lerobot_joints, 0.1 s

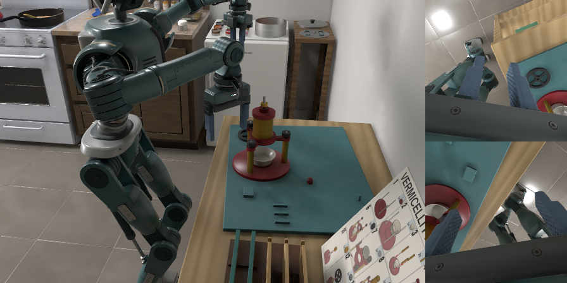R joints 118 66 -103 111 -75 98 -89, 404 -312 1103, 0 -1 -100, -72 -69 0, 96. L joints 119 74 -96 115 -73 106 -82, 367 336 1134, 0 0 -100, 82 -58 0, 31. Torso joints 429. Base. Camera 510 -1233 1608, -13 85 -50, 99 15 -1
{"right_j1.pos": 118.1, "right_j2.pos": 66.2, "right_j3.pos": -103.4, "right_j4.pos": 111.2, "right_j5.pos": -75.5, "right_j6.pos": 97.8, "right_j7.pos": -89.2, "right_grip.pos": 87, "left_j1.pos": 119.2, "left_j2.pos": 73.5, "left_j3.pos": -96.5, "left_j4.pos": 115.0, "left_j5.pos": -73.1, "left_j6.pos": 105.6, "left_j7.pos": -81.7, "left_grip.pos": 28, "t1.pos": 429.5, "forward.pos": 0.0, "left.pos": 0.0, "turn_left.pos": 0.0}

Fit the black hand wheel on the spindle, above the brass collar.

{"right_j1.pos": 118.0, "right_j2.pos": 66.3, "right_j3.pos": -103.5, "right_j4.pos": 111.1, "right_j5.pos": -75.5, "right_j6.pos": 97.7, "right_j7.pos": -89.4, "right_grip.pos": 87, "left_j1.pos": 119.1, "left_j2.pos": 73.3, "left_j3.pos": -96.5, "left_j4.pos": 115.0, "left_j5.pos": -73.0, "left_j6.pos": 105.6, "left_j7.pos": -81.6, "left_grip.pos": 28, "t1.pos": 429.5, "forward.pos": -1.0, "left.pos": 13.1, "turn_left.pos": 5.9}
